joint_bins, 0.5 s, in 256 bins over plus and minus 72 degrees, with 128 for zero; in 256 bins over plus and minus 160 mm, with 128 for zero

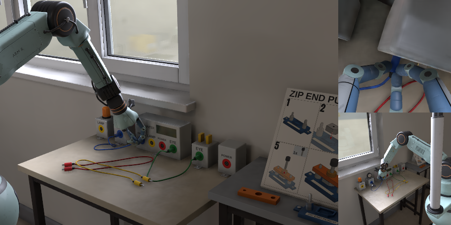R joints -13 53 85 133 -15 -30, 641 110 46, 43 -7 -90, -8 -100 4, 5, tips 0 -14 144, 4 8 144, -6 7 143. Torso joints 286. Base. Camera -389 -1087 653, 68 67 -30, 70 -72 -3

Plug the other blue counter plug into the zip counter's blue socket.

128 126 131 123 129 133 60 128 100 144 165 147 153 94 147 152 128 128 128 128
